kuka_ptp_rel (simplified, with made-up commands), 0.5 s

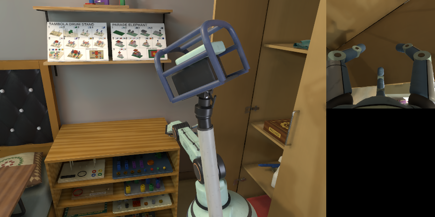R joints 56 78 38 110 -87 1, 108 -692 47, -89 -43 -17, -45 74 49, 79, tips 0 -48 146, 41 24 147, -41 24 147. Torso joints 169. Base. Camera -113 874 858, 30 -88 -36, -94 -33 1

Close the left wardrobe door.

PTP_REL {A1 1.37, A2 -14.45, A3 33.72, A4 -3.23, A5 7.54, A6 18.17}
